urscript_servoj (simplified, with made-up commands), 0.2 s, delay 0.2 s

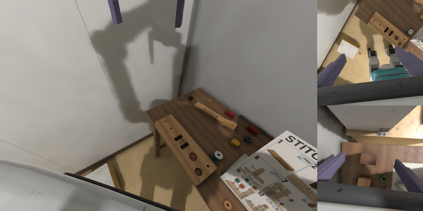R joints 116 105 -119 81 -110 93 -63, 214 -721 104, -20 -18 -96, -66 75 0, 128. L joints 153 14 -126 66 -30 105 -140, 423 123 518, 0 0 -100, 0 -100 0, 128. Torso joints 390. Base. Head 15 47. Camera 147 21 559, 66 18 -73, 26 -97 0
right: servoj([2.0262, 1.8354, -2.0713, 1.4171, -1.9168, 1.6182, -1.0996])
right: rq_move(0)
left: servoj([2.6726, 0.2380, -2.2025, 1.1526, -0.5311, 1.8366, -2.4411])
left: rq_move(0)
set_torso([0.390])
set_base([0.000, 0.000, 0.0000])
set_head([0.2635, 0.8198])

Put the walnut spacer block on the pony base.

right: servoj([2.0241, 1.8365, -2.0694, 1.4209, -1.9173, 1.6187, -1.0973])
right: rq_move(80)
set_base([0.000, 0.000, -0.0001])
set_head([0.2618, 0.8197])
